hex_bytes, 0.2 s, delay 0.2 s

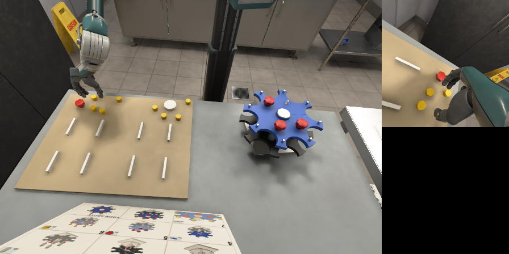R -360 523 528, 9 100 -2, -97 10 22, 52, tips 15 13 124, 24 80 125, 7 81 125, -10 40 66, -22 39 59. Base. Camera 611, 3 81 59, 100 -4 0

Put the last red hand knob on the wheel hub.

8308E88937FE803842755800800800800800800800800800800800800800800800800800800
